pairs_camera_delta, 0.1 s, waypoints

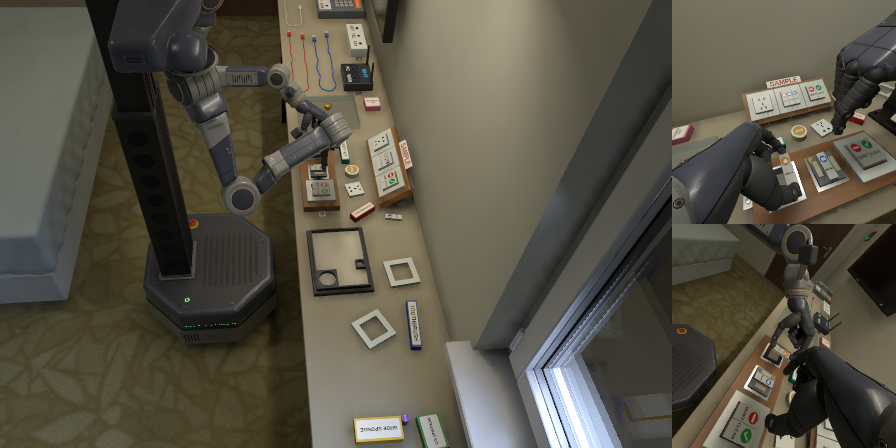R -39 -202 1714, -7 63 77, -8 -77 63, 42, tips 15 8 125, 15 86 125, 6 43 74, -10 40 66, -21 39 59. L -60 -262 1831, 2 94 33, -99 6 -12, 29, tips 15 -17 124, 15 -77 125, 6 -45 62, -10 -42 56, -22 -42 51. Base. Camera 1327, 6 -64 -77

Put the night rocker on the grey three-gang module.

R: position x=+20 y=+15 z=-10 rotation rx=-0.5 ry=+6.0 rz=+7.3 grip=-1 thumb thumb_x=+0 thumb_y=+0 thumb_z=+0 index index_x=+0 index_y=+0 index_z=+0 middle middle_x=+0 middle_y=+0 middle_z=-1 ring ring_x=+0 ring_y=+0 ring_z=-1 little little_x=+0 little_y=+0 little_z=+0 | L: position x=+6 y=+43 z=-25 rotation rx=-0.3 ry=-0.6 rz=-0.6 grip=-15 thumb thumb_x=+1 thumb_y=-18 thumb_z=-3 index index_x=+2 index_y=+17 index_z=-3 middle middle_x=+0 middle_y=+1 middle_z=+1 ring ring_x=+0 ring_y=+1 ring_z=+1 little little_x=+0 little_y=+0 little_z=+0
